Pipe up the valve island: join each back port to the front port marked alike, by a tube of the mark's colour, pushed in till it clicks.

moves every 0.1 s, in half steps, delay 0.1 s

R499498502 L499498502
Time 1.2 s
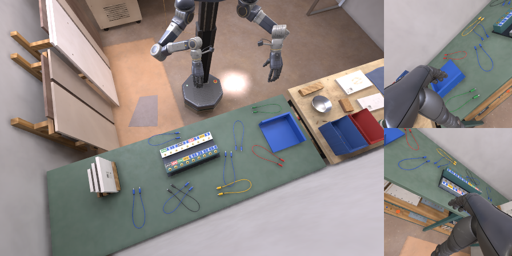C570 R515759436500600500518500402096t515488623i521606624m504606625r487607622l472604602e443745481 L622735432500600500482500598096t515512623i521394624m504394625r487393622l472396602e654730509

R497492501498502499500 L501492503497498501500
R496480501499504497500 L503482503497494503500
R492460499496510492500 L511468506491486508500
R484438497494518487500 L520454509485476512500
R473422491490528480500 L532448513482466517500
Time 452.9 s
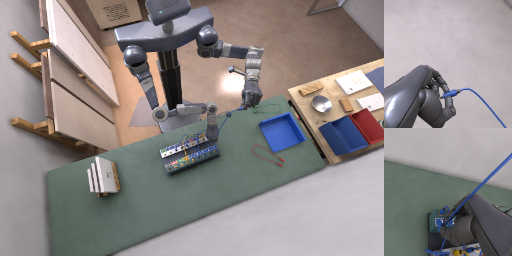C570 R543784336523597490489493401000t515535624i516557626m506544574r490540566l478539559e454739359 L558678336480556420506583556001t518466606i518444608m507454562r490457555l478458551e596715450

Rt500505499i501493498m500500499
Rt501509497i502488496m500500497r500500497l501500498
Rt501512496i502486495
Ri502489496m500500497r500500497l501501497
Rt501512496i502488495m500500497r500500497l501500497
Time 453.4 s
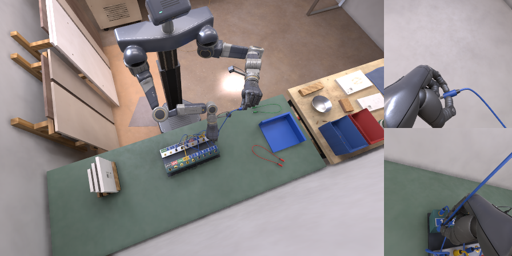C570 R543784336523597490489493401000t515537624i517553625m506544571r490540563l479539557e454739359 L558678336480556420506583556001t518466606i518444608m507454562r490457555l478458551e596715450

Rt500507498i501492497m500500497r500500497
Rt500505498i500494498l500500498
Rt500501499i499499499m501500500r499500500l500501500
Rt501495500i499507500m500499503r500500503l500500502
Rt500491500i498513500m500500505r500500504
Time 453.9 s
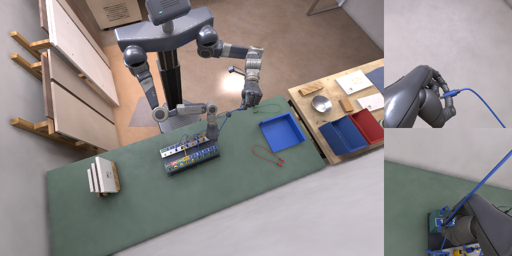C570 R543784336523597490489493401000t515535624i516555625m506544570r490540561l479540555e454739359 L558678336480556420506583556001t518466606i518444608m507454562r490457555l478458551e596715450

Rt500491500i498514500m500499504r500500504
Ri499509500m500500502l500500502
Rm500500501r500500502
Rl500500502
hold
Rl500500501
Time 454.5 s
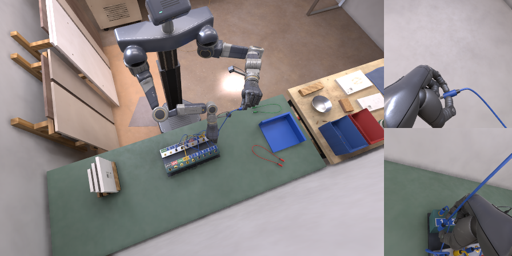C570 R543784336523597490489493401014t515526624i515568625m506544574r490540566l479539559e454739359 L558678336480556420506583556001t518466606i518444608m507454562r490457555l478458551e596715450

R496500500
R490500501
R480500503
R469498503
R460498505
R465500506e480502491
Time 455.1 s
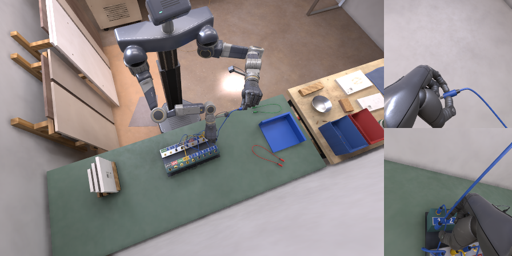C570 R539784336523597490489493401015t515526624i515568625m506544574r490540566l478539559e451740358 L558678336480556420506583556001t518466606i518444608m507454562r490457555l478458551e596715450

R475500504
R486500501
R493500501
hold
hold
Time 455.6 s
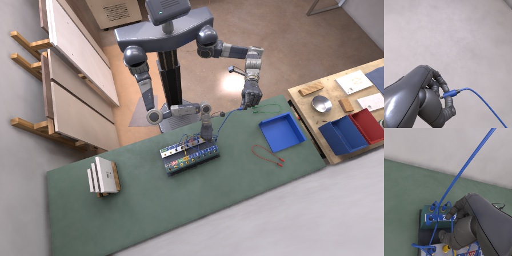C570 R534784336523597490489493401015t515526624i515568625m506544574r490540566l478539559e446741356 L558678336480556420506583556001t518466606i518444608m507454562r490457555l478458551e596715450

R505498503
R515498502
R521500500
R523500499
R523498499503500499500
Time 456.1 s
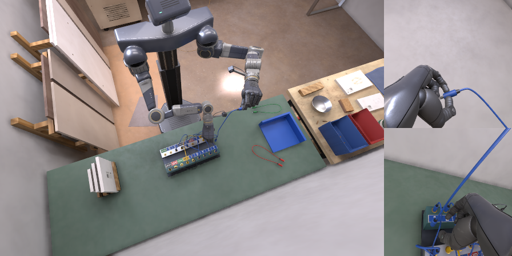C570 R538784336523597490489493401015t515526624i515568625m506544574r490540566l478539559e451740357 L558678336480556420506583556001t518466606i518444608m507454562r490457555l478458551e596715450

R518498501
R510500499500500500500
R507500499
hold
hold
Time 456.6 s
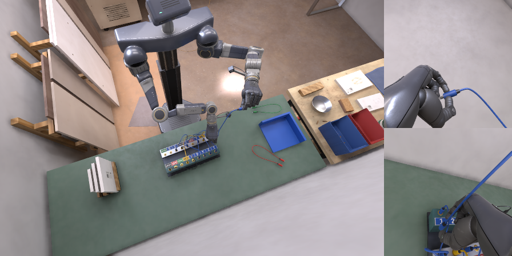C570 R542784336523597491489494401015t515526624i515568625m506544574r490540566l478539559e454739359 L558678336480556420506583556001t518466606i518444608m507454562r490457555l478458551e596715450

hold
hold
hold
hold
R497498501t500503500i500496500
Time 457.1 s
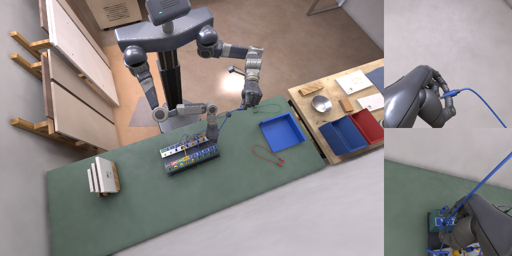C570 R543784336523597491489493401015t515526624i515568625m506544574r490540566l478539559e454739359 L558678336480556420506583556001t518466606i518444608m507454562r490457555l478458551e596715450

R498498499
R498500499t500503500i500496500
Rt500503500i500496500
Ri500496500
Rt500503500i500496500
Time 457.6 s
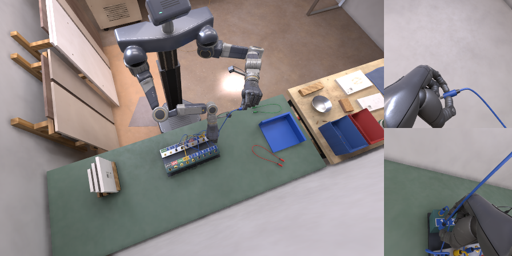C570 R543784336523597491489493401009t515529624i515563625m506544574r490540566l478539559e454739359 L558678336480556420506583556001t518466606i518444608m507454562r490457555l478458551e596715450

Ri501495500
Rt500503500i501495500
hold
Rt500503500
Rt500503500
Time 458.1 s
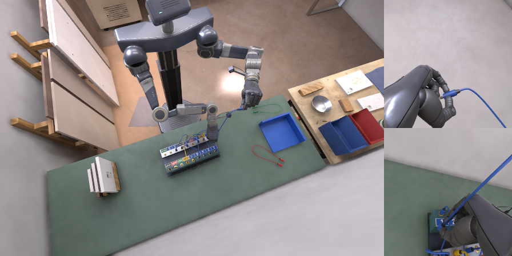C570 R543784336523597491489493401002t515533624i516556625m506544574r490540566l478539559e454739359 L558678336480556420506583556001t518466606i518444608m507454562r490457555l478458551e596715450

hold
Rt500503500
Rt500501500i500497499
Rt500503499i500495498m500500499r500500499
Rt500500499i500499499
